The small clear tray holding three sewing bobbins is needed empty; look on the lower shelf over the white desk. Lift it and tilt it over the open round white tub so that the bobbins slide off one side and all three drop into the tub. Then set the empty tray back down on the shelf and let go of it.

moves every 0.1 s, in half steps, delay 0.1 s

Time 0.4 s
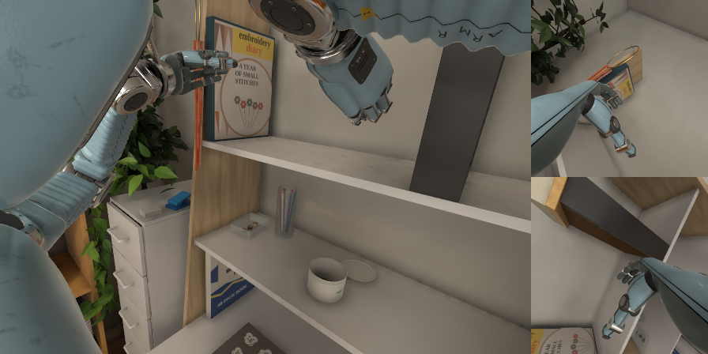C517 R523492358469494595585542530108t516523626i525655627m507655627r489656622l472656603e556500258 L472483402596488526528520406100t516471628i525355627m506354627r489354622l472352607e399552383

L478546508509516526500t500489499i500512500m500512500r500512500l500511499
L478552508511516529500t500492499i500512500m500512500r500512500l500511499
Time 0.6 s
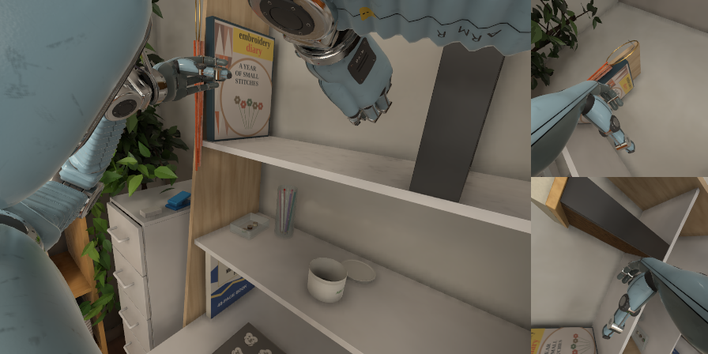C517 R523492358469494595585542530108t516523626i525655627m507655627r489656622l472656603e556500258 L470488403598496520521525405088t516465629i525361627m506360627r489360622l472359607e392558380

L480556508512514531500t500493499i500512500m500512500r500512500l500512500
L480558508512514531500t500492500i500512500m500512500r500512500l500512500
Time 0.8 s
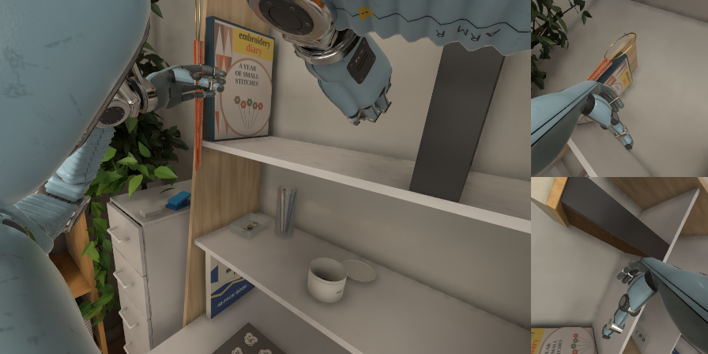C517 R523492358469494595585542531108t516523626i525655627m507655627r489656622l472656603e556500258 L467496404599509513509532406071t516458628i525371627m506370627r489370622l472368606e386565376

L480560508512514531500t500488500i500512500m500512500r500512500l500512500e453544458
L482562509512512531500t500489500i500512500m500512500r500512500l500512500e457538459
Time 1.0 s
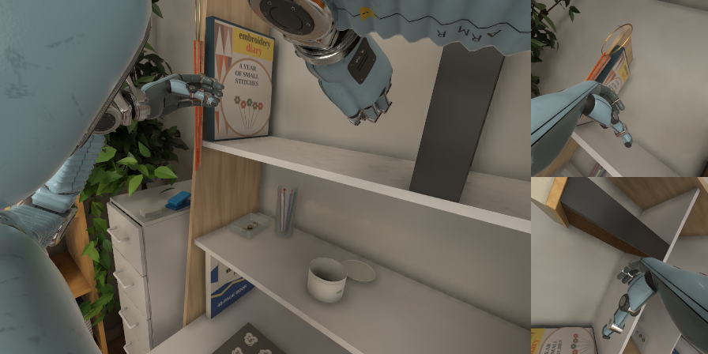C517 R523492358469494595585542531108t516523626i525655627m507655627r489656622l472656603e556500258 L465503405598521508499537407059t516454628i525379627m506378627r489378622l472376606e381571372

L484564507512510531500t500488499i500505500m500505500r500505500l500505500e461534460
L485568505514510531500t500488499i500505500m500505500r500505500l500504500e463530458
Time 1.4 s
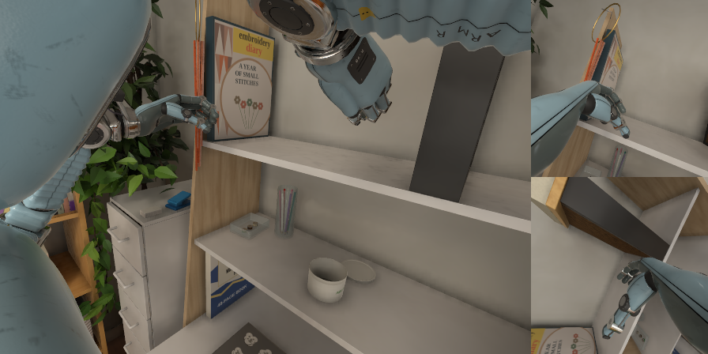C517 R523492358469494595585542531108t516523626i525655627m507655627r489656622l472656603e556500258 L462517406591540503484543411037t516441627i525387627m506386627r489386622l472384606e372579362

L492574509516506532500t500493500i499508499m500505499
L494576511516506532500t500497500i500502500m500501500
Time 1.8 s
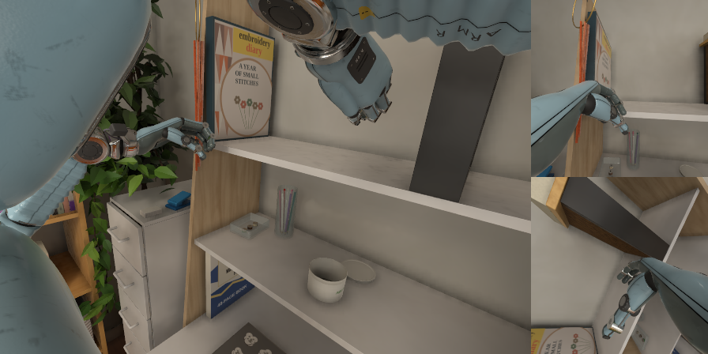C517 R523492358469494595585542530108t516523626i525655627m507655627r489656622l472656603e556500258 L459537409577563505466549419024t516432627i524393627m506391627r489389622l472386606e366584354

L505578517519502530500t500501499i500497500m500499500
L506580522518502532500
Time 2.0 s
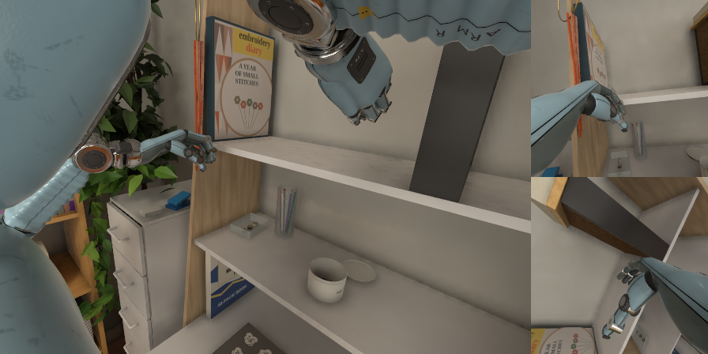C517 R523492358469494595585542530108t516523626i525655627m507655627r489656622l472656603e556500258 L459546410570571509459550424020t517429626i524393627m506391627r489389622l472386606e364585351

L509578526519502530500t500503500
L515578529519500530500
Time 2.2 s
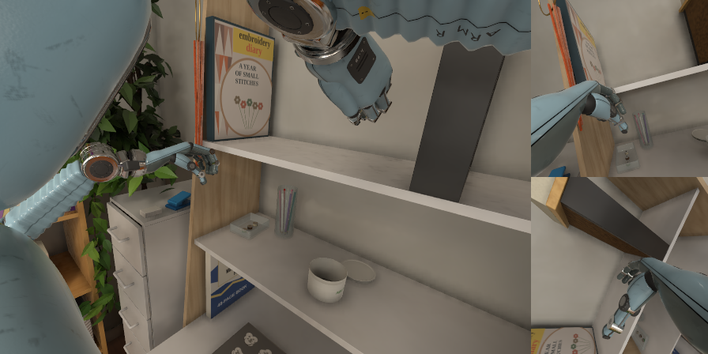C517 R523492358469494595585542530108t516523626i525655627m507655627r489656622l472656603e556500258 L459555413560578514452550428024t516431626i525390627m506390627r489389622l472386606e363586349

L518578534520498531500
L523578539520498531500
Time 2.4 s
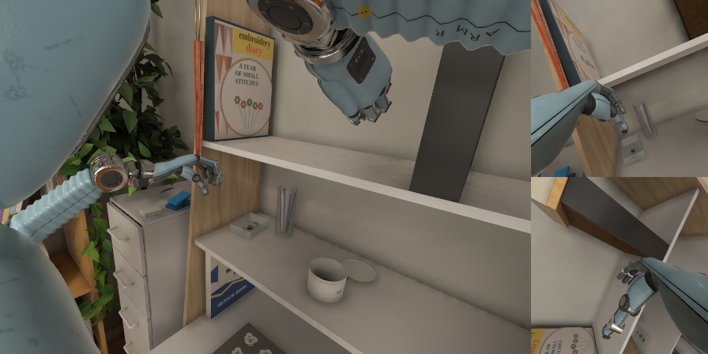C517 R523492358469494595585542530108t516523626i525655627m507655627r489656622l472656603e556500258 L461565417551584520447549431025t516431626i525390627m506390627r489389622l472386606e363586349

L528576544521498529500
L529574549521498529500
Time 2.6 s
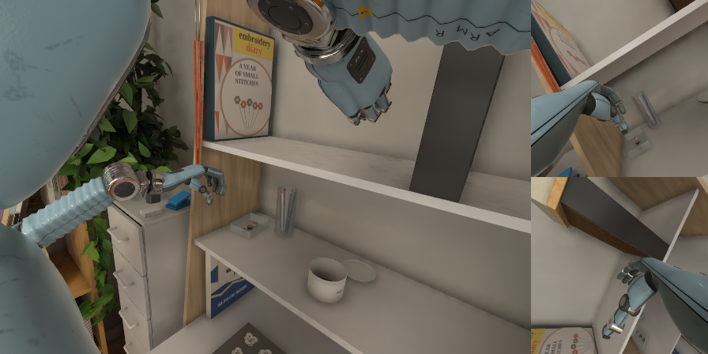C517 R523492358469494595585542530108t516523626i525655627m507655627r489656622l472656603e556500258 L463574422541587527441548435025t516432626i525390627m506390627r489389622l472386606e364586350

L532572555521498529500
L537568560519498526500
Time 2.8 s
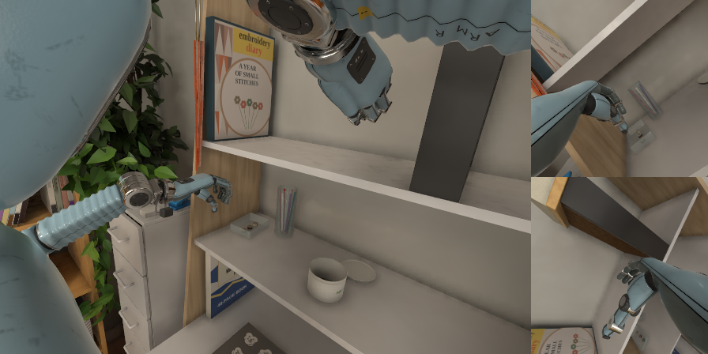C517 R523492358469494595585542530108t516523626i525655627m507655627r489656622l472656603e556500258 L466582429530589535436546438025t516432626i525390627m506390627r489389622l472386606e367587352

L541564563518496524500
L542558565518496522500
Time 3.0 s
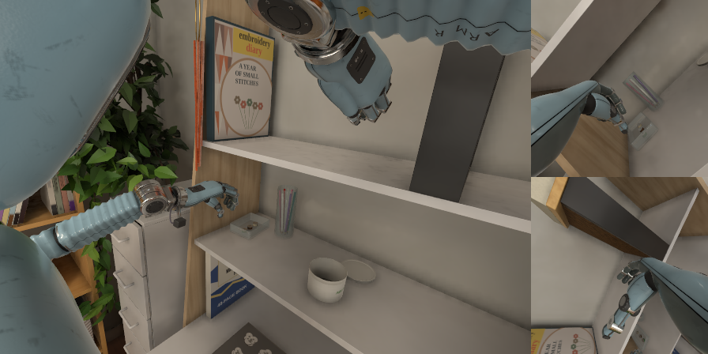C517 R523492358469494595585542530108t516523626i525655627m507655627r489656622l472656603e556500258 L469590436521589541432543441025t516432626i525390627m506390627r489389622l472386606e372589356

L542552565517496520500
L543546563513498517500
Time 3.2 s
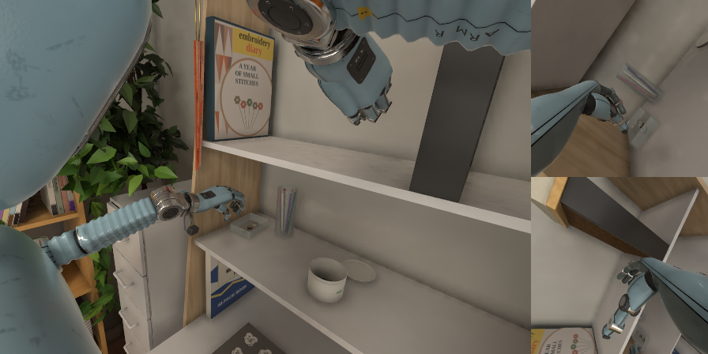C517 R523492358469494595585542530108t516523626i525655627m507655627r489656622l472656603e556500258 L473595442515588546430542442025t516432626i525390627m506390627r489389622l472386606e379591360

L539532552510498512500
L529518538507498505500
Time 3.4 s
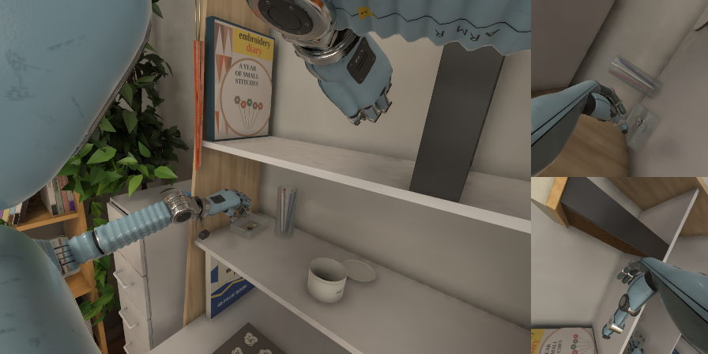C517 R523492358469494595585542530108t516523626i525655627m507655627r489656622l472656603e556500258 L477601449508586550427539444025t516432626i525390627m506390627r489389622l472386606e386592363

L518508522
L507500507502500500500
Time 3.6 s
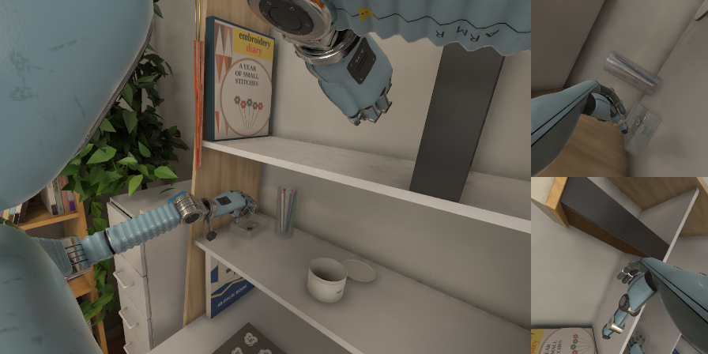C517 R523492358469494595585542530108t516523626i525655627m507655627r489656622l472656603e556500258 L481604455505585552426538444025t516432626i525390627m506390627r489389622l472386606e391593366

hold
hold
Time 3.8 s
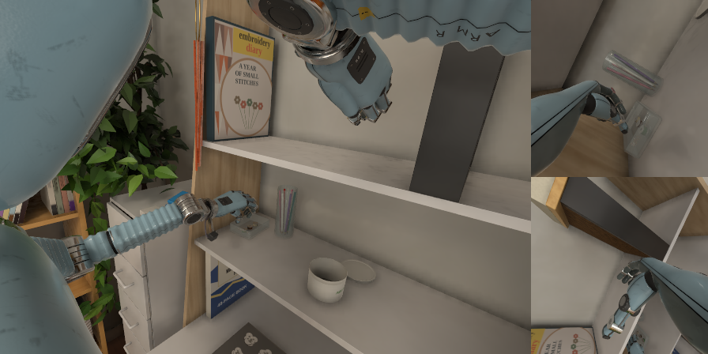C517 R523492358469494595585542530108t516523626i525655627m507655627r489656622l472656603e556500258 L481604455505585553426538445025t516432626i525390627m506390627r489389622l472386606e392593366

hold
hold
L494500491
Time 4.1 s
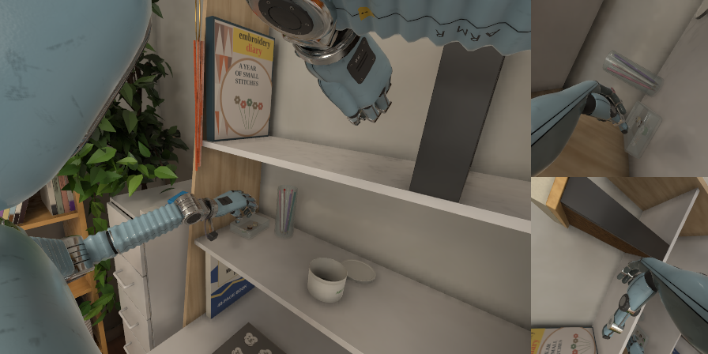C517 R523492358469494595585542530108t516523626i525655627m507655627r489656622l472656603e556500258 L481604455505585553426539445025t516432626i525390627m506390627r489389622l472386606e392593366

L489506484
L489520484
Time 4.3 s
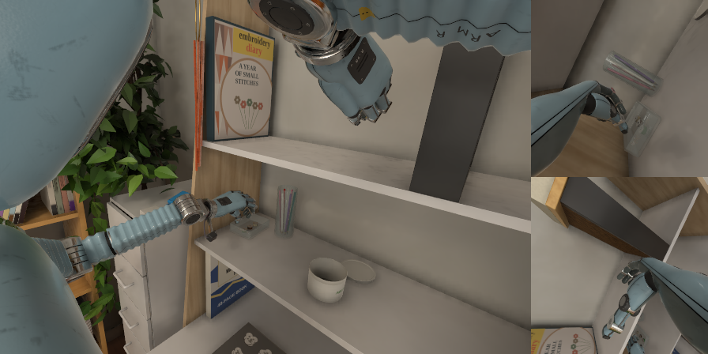C517 R523492358469494595585542530108t516523626i525655627m507655627r489656622l472656603e556500258 L481604454505585553426539445025t516432626i525390627m506390627r489389622l472386606e391593366

L493532486
L496536491498498500500
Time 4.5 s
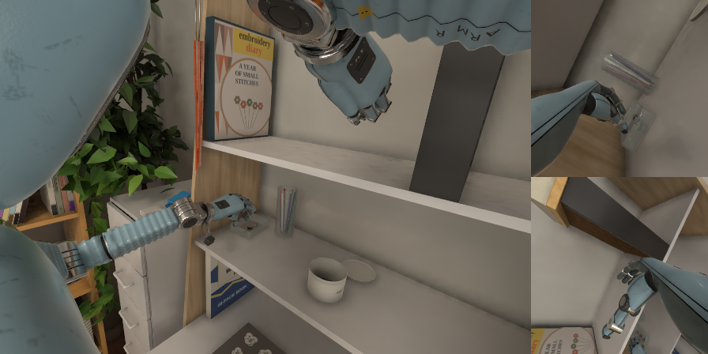C517 R523492358469494595585542530108t516523626i525655627m507655627r489656622l472656603e556500258 L479607452505585553426539445025t516432626i525390627m506390627r489389622l472386606e390595364

L499534496
L500528500500500500500
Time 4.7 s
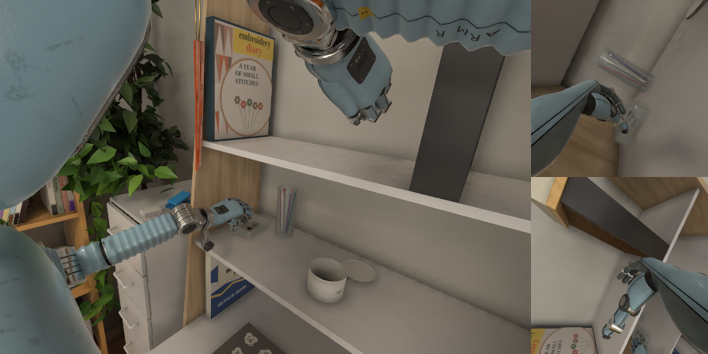C517 R523492358469494595585542530108t516523626i525655627m507655627r489656622l472656603e556500258 L479610451505585552427539444025t516432626i525390627m506390627r489389622l472386606e390597362

L500520500
L500510498
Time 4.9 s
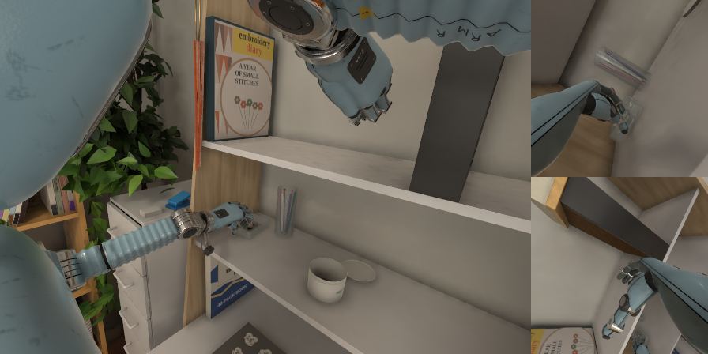C517 R523492358469494595585542530108t516523626i525655627m507655627r489656622l472656603e556500258 L479613451505585552427539444025t516432626i525390627m506390627r489389622l472386606e390598361

hold
hold
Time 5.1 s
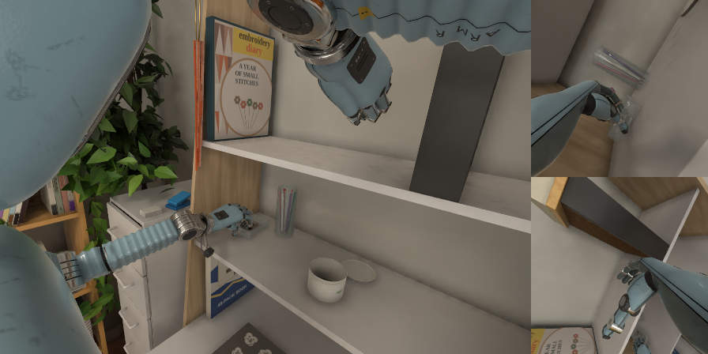C517 R523492358469494595585542530108t516523626i525655627m507655627r489656622l472656603e556500258 L479615451505585552427539444025t516432626i525390627m506390627r489389622l472386606e390599360

hold
hold
hold
L500498500
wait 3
Lt500498502i500505500m500505500r500505500l500505500
Lt500497500
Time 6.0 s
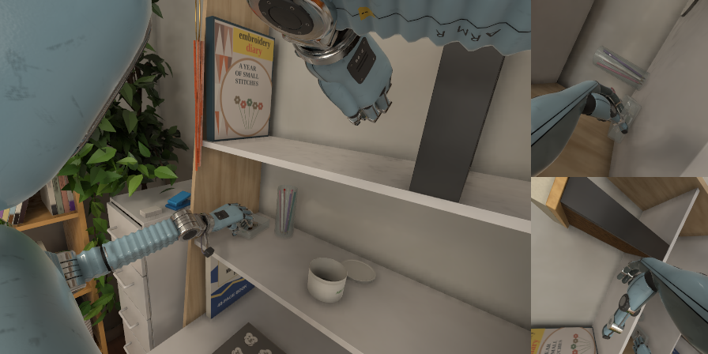C517 R523492358469494595585542530108t516523626i525655627m507655627r489656622l472656603e556500258 L479614451505585552427539444025t516432626i525390627m506390627r489389622l472386606e390599360

Lt500495500r500505500l500505500
Li500504500m500505500r500505500l500505500
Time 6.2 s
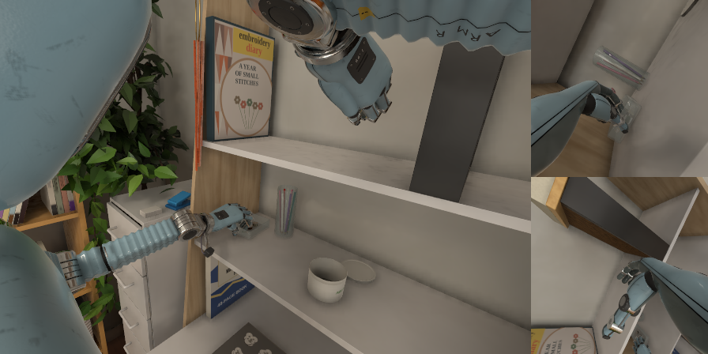C517 R523492358469494595585542530108t516523626i525655627m507655627r489656622l472656603e556500258 L479614451505585552427539444019t517430627i525394627m506394627r489392622l472390606e390599360

Li500504500r500505500l500505500
Lt500499499i500504500m500505500r500505500l500505500
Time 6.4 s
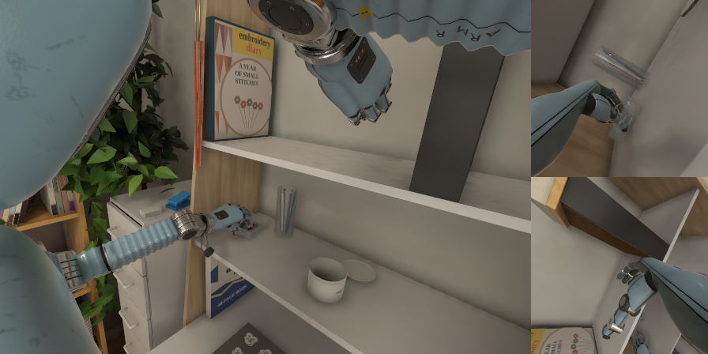C517 R523492358469494595585542530108t516523626i525655627m507655627r489656622l472656603e556500258 L479614451505585552427539444014t517426627i525395627m506396627r489395623l472392606e390599360

Lt499500499i500499500m500504500r500505500l500505500
Lt499495499m500504500r500505500l500505500
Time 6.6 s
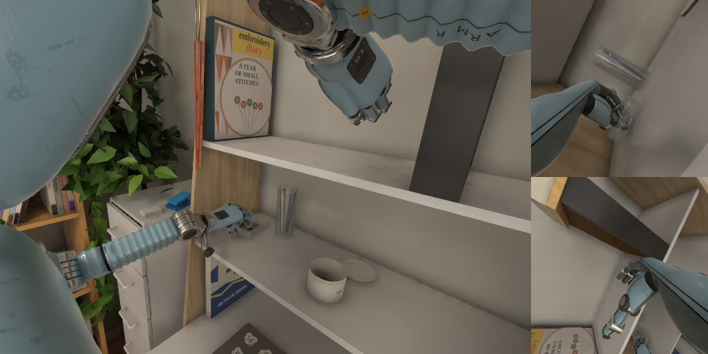C517 R523492358469494595585542530108t516523626i525655627m507655627r489656622l472656603e556500258 L479614451505585552427539444010t517425626i525398627m506399627r489398623l472396606e390599360

Lt500495500m500504500r500505500l500505500
Lm500499500r500505500l500504500
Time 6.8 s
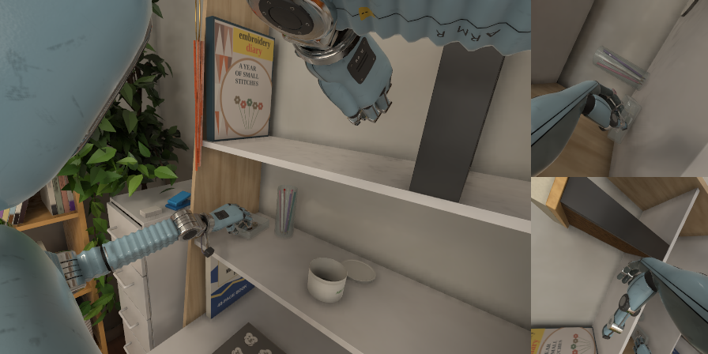C517 R523492358469494595585542530108t516523626i525655627m507655627r489656622l472656603e556500258 L479614451505585552427539444009t516424626i525396627m506401627r489401623l472399606e390599360

Lt500497500
Lt500505501i500502500m500501500r500499500l500499500
